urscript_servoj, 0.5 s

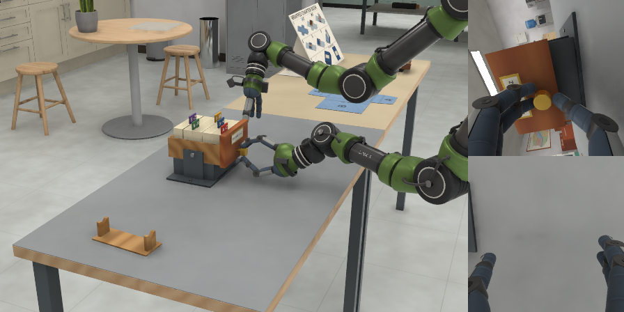R joints 31 39 68 42 -112 82, 632 -466 72, 8 -2 -100, -18 -98 0, 126, tips 0 -79 143, 12 78 145, -12 77 145. L joints -48 17 77 -40 -57 30, 627 -199 70, 94 -34 0, 11 30 -95, 22, tips 0 17 144, 12 -22 146, -12 -21 147. Torso joints 558. Base. Camera 536 1354 691, 7 -92 -37, -100 -8 0
servoj([0.5370, 0.6819, 1.1842, 0.7384, -1.9618, 1.4390]) # right
rq_move(0) # right
set_thumb([0.000, -0.079, 0.143]) # right
set_index([0.012, 0.078, 0.145]) # right
set_middle([-0.012, 0.077, 0.145]) # right
servoj([-0.8372, 0.2943, 1.3441, -0.6978, -1.0003, 0.5296]) # left
rq_move(211) # left
set_thumb([0.000, 0.017, 0.144]) # left
set_index([0.012, -0.022, 0.146]) # left
set_middle([-0.012, -0.021, 0.147]) # left
set_torso([0.558])
set_base([0.000, 0.000, 0.0000])

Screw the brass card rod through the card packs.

set_index([0.012, 0.079, 0.144]) # right
set_middle([-0.012, 0.078, 0.144]) # right
servoj([-0.6963, 0.2104, 1.4032, 0.4048, -0.5141, 0.5390]) # left
rq_move(213) # left
set_thumb([0.000, 0.018, 0.144]) # left
set_middle([-0.012, -0.018, 0.146]) # left
set_base([0.000, 0.000, 0.0007])
